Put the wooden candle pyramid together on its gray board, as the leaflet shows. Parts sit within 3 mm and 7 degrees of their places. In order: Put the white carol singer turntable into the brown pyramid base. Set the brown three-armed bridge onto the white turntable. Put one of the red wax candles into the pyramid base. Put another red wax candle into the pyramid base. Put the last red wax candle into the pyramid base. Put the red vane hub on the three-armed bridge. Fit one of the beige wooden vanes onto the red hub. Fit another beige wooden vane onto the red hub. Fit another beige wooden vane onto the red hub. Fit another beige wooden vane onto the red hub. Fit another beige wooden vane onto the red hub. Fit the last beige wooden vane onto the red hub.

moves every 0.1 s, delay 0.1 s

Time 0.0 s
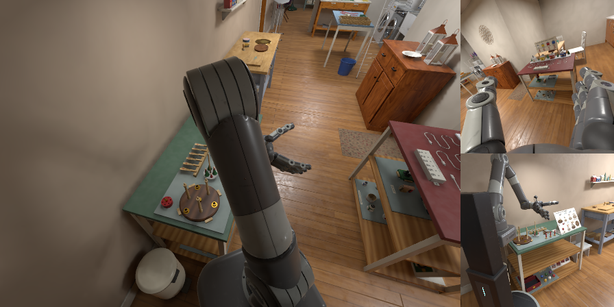C547 R564628376598507518514538408153t500408676i530590678m500590678r470590678e498537313

hold
Ri500503499r500503499
Ri500513494r500513494
Ri500520490r500520490
Ri500528482r500528482
Ri500522485r500522485
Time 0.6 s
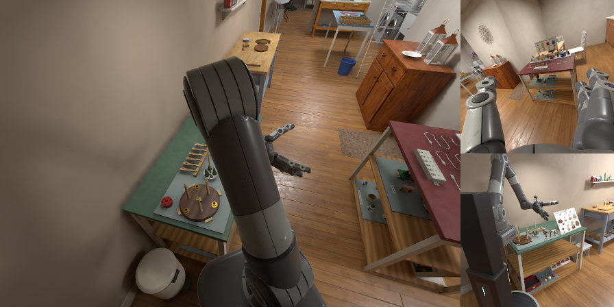C547 R564628376598507518514538408153t500408676i530605672m500590678r470605672e498537313

Ri500515489r500515489
Ri500508494r500508494
hold
Rt500501500m500499500
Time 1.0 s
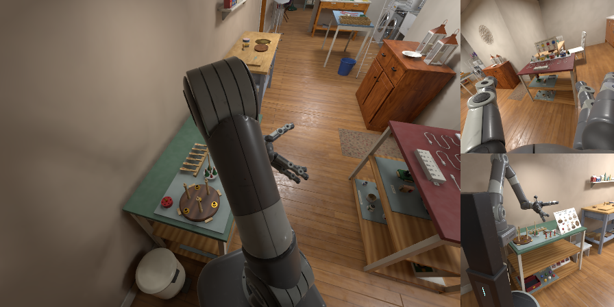C547 R564628376598507518514538408153t500407676i530624657m500590678r470624657e498537313

R500499500t500509500m500491500
R500498500t500512500m500488500
Rt500511500m500489500
Rt500509499m500490499
Rt500508499m500489499
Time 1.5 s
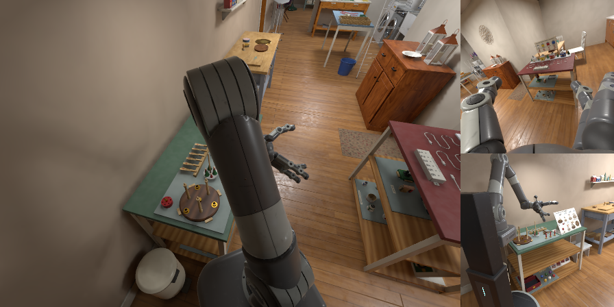C547 R564627376598507518514538408137t500418676i530623658m500579679r470623658e498537313

Rt500507500m500489500
Rt500507500m500488500
Rt500507500m500488500
Rt500508500m500488500
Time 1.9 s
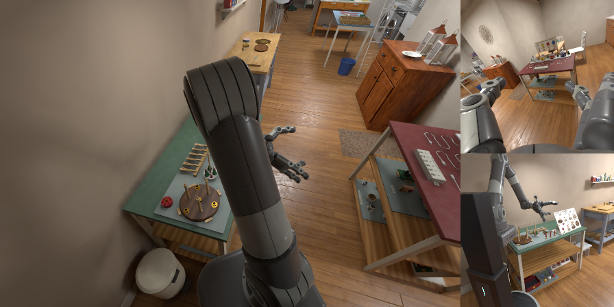C547 R564627376598507518514538408116t500426676i530623658m500566678r470623658e498537313

Rt500508500m500488500
Rt500508500m500488500
Rt500509500m500488500 B500500497
Rt500509500m500488500 B500500492
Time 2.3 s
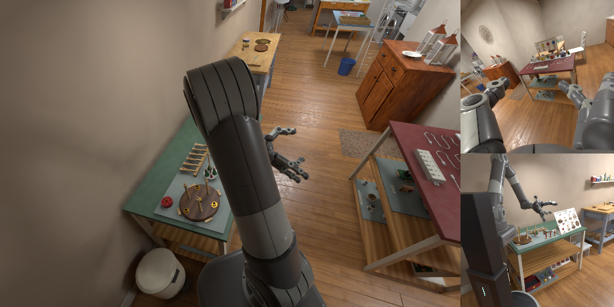C547 R564627376598507518514538408094t500434676i530623658m500551678r470623658e498537313

Rt500510500m500488500 B499500485
Rt500510500m500488500 B499500478
Rt500509500m500489500 B499500472
R501500500t500511500m500495500 B499500466
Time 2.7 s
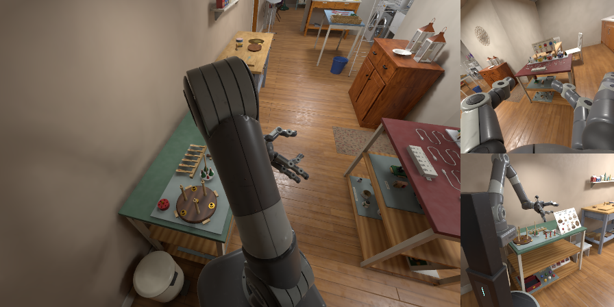C547 R564627376598507518514538408070t500445676i530623658m500537678r470623658e498537313

Rt500511500m500496500 B498500460
Rt500512500m500498500 B498500455
Rt500512499 B498500450
Rt500512499 B498500445
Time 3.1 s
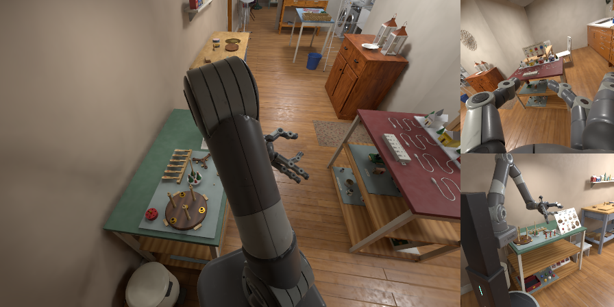C547 R565627376598507518514538408050t500458676i530623658m500530678r470623658e499537314

R501500500t500506498i500500499m500489497r500500499 B497500440
Rt500502500i500501499m500499500r500501499 B497500435
Rt500505499i500501499m500493498r500501499 B497500431
Rt500515497i500499500m500483494r500499500 B497500428
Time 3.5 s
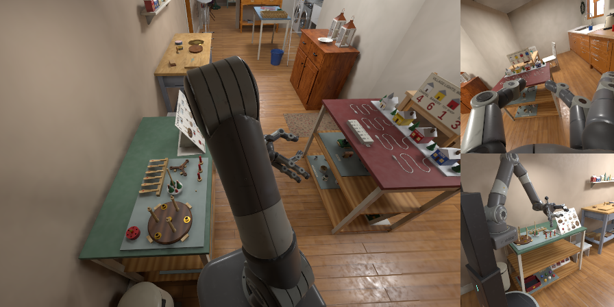C547 R565627375598507518514538408036t500466675i530621660m500524677r470621660e498537313

Rt500501500i500503497m500501500r500503497 B497500426
Rt500499501i500505496m500508502r500505496 B497500423
Ri500503497m500514504r500503497 B497500421
Ri500505496r500505496 B497500419
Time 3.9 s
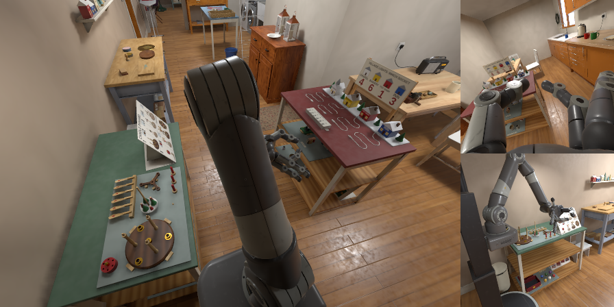C547 R565627375598507518514538408032t500470675i530622660m500525677r470622660e500537314

B496500417
B496500416
B496500417
B497500417
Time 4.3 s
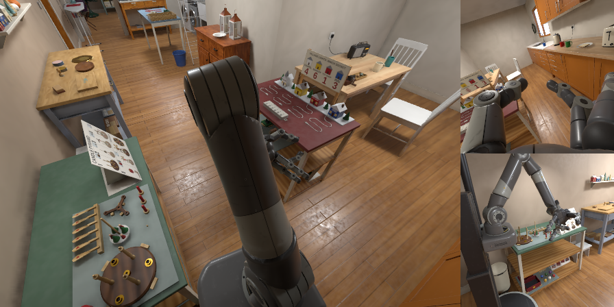C547 R565627375598507518514538408037t500469676i530624657m500529678r470624657e498537313

B497500418
B497500419
B496500421
B496500424
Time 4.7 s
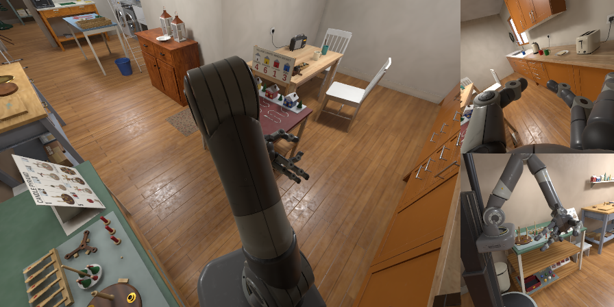C547 R565627375598507518514538408038t500469676i530624657m500529678r470625657e498537313

B497500426
B497500430
B497500434
B497500437
